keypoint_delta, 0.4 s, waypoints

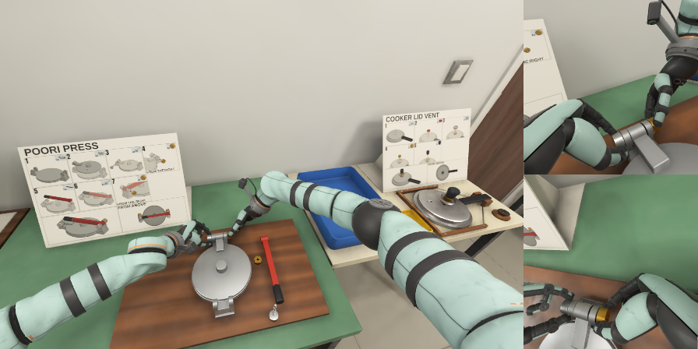R -81 566 411, -61 41 -68, -12 80 59, 9, tips 12 24 105, 14 54 105, 5 36 56. L -145 563 394, 55 81 21, 19 12 -97, 10, tips 14 -23 104, 13 -55 105, 5 -37 59. Base. Head -13 33. Camera 609, 1 63 78, 100 -2 0

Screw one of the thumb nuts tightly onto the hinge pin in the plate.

R507476471492558544488542568t501497500i500502500m500500501 L490508543518476415516505421t500502500i501499500m500500500 B500500500
